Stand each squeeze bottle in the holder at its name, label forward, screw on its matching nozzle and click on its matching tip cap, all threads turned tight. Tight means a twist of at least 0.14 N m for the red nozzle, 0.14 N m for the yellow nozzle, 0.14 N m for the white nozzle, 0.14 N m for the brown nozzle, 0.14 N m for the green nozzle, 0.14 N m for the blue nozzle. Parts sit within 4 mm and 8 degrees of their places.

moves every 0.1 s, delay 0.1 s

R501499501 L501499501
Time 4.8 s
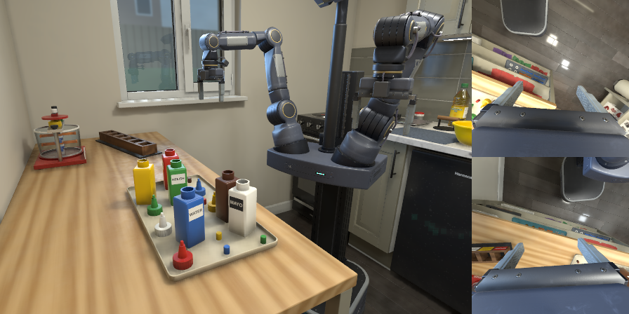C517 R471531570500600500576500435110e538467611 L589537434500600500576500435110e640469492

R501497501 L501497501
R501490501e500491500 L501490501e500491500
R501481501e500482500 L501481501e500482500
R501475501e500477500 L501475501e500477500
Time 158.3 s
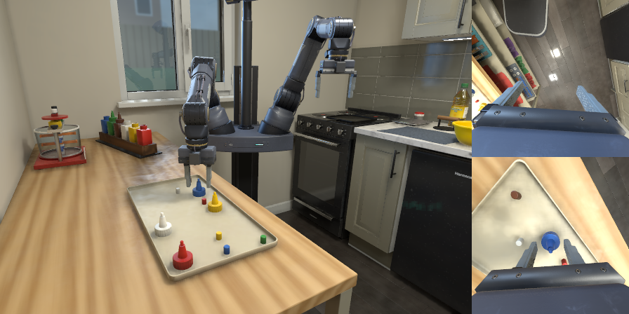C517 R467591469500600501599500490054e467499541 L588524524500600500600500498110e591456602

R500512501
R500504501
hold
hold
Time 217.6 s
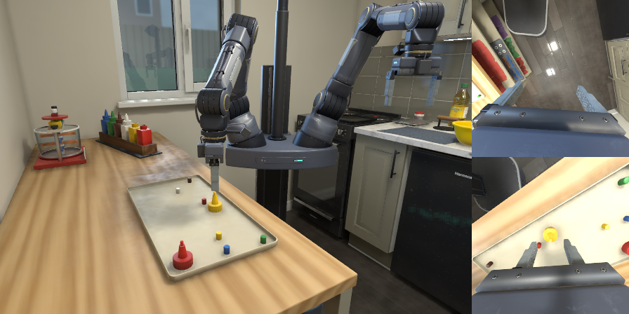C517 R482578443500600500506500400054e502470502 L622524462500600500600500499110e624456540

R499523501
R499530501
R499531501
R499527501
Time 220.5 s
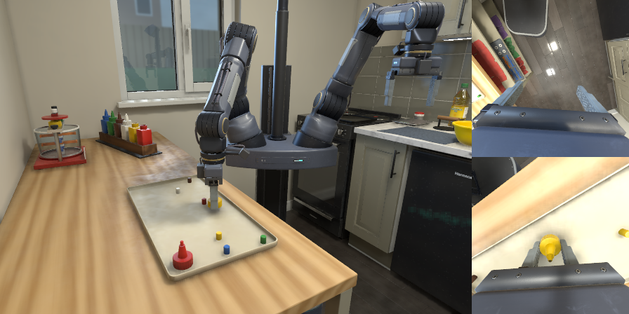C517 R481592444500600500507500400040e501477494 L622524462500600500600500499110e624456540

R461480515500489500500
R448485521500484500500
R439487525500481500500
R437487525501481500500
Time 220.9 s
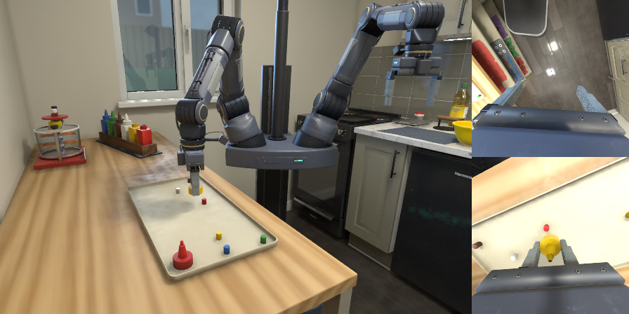C517 R464585450500600499524499403040e491471500 L622524462500600500600500499110e624456540

R435486528501480500500
R437486529500479500500
R438485533500478500500
R440485535500479500500
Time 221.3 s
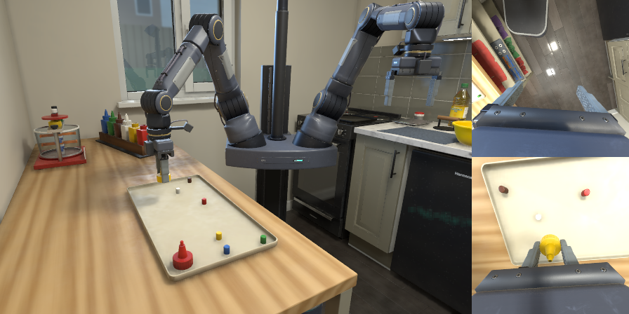C517 R439579462501600500551500414040e474468508 L621524462500600500600500499110e624456540

R443485539500478500500
R446485542500477501500
R449484544500477501500
R451484546500477500500
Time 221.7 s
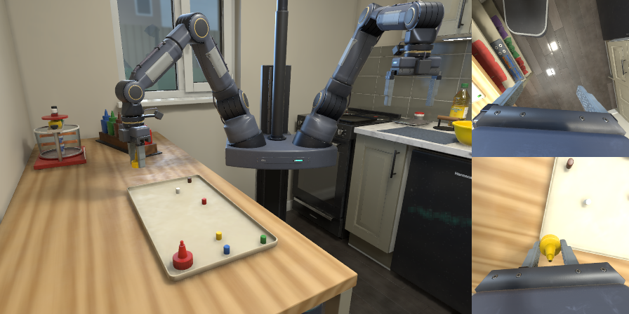C517 R415573479500600500575500434040e462466519 L621524462500600500600500499110e624456540

R453485550500477500500
R456484553500477500500
R460484556500476500500
R464484558500476501500
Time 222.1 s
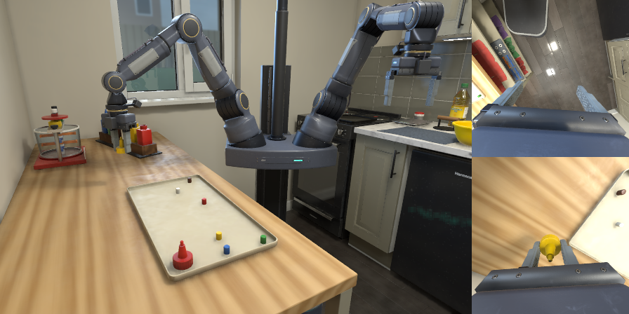C517 R397567500501600500592499462040e454465530 L621524462500600500600500499110e624456540

R470484560500476501500
R472483563500476501500
R475484564500477500500
R477485566501477500500
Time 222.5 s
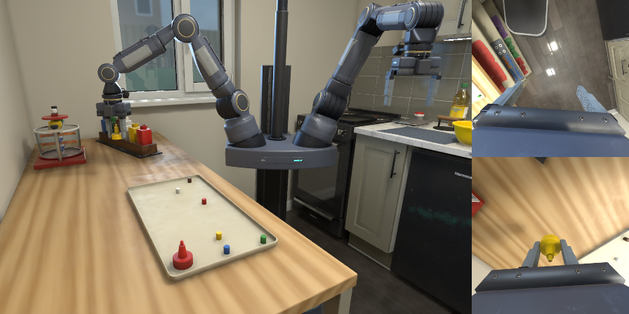C517 R384560525500600500600500495040e451464539 L621524462500600500600500499110e624456540

R481485565501477500500
R484485568500477500500
R489485570500478500500
R493485571500478500500
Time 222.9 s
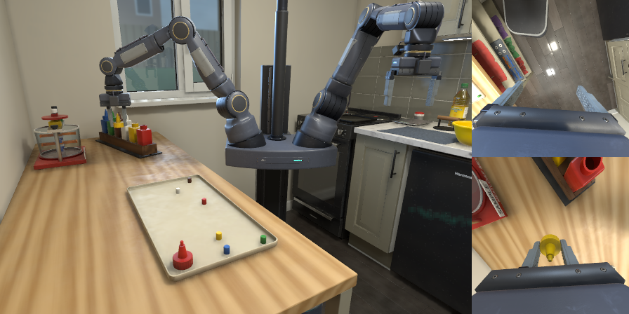C517 R377555552501600500597499526040e449464546 L621524462500600500600500499110e624456540

R496486569500479501500
R498487569500480500500
R499488564500481500500
R499489558500483500500
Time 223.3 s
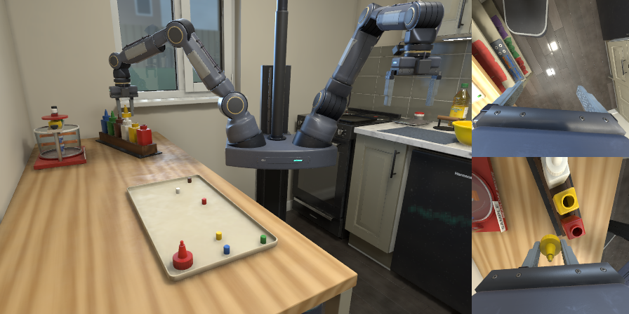C517 R376549580501600500585500552040e445466552 L621524462500600500600500499110e624456540

R500492549501486500500
R500495539501489500500
R500502524500493501500
R500506512500496501500
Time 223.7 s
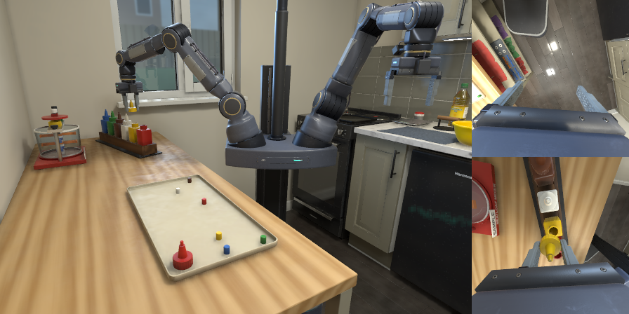C517 R376546599501600500574499567040e441469557 L621524462500600500600500499110e624456540

R501505504
L501500500
hold
hold
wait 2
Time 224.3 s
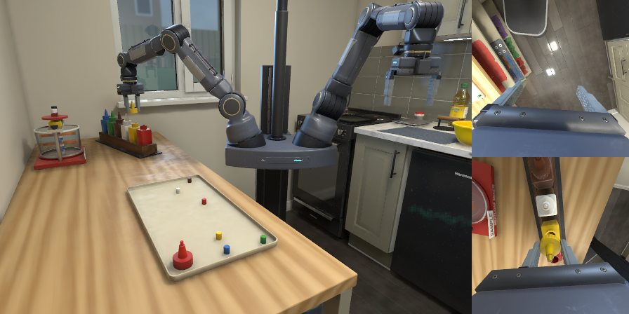C517 R376548600500600501573500569040e439470558 L621524462500600500600500499110e624456540

R502500500
hold
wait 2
R503505499504498505500
R505512498509497509500
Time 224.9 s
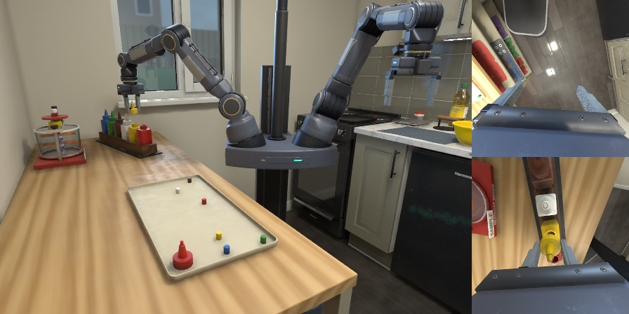C517 R376548600500600501573500569040e440470558 L621524462500600500600500499110e624456540

R506521497512496512500
R503526498511496512500
R502523499507497508500
R500515501
